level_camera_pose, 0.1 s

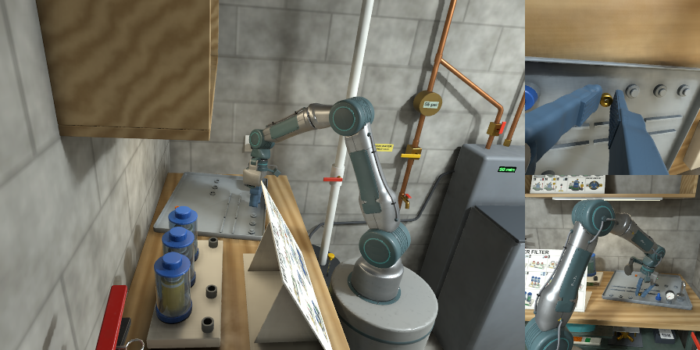R 15 683 1198, -6 97 -25, -23 -25 -94, 16. Base. Camera 720, 3 42 91, 100 -7 0
R504671549494597475477475406016 B500500500

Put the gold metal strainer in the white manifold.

R504665550494597475477475406015
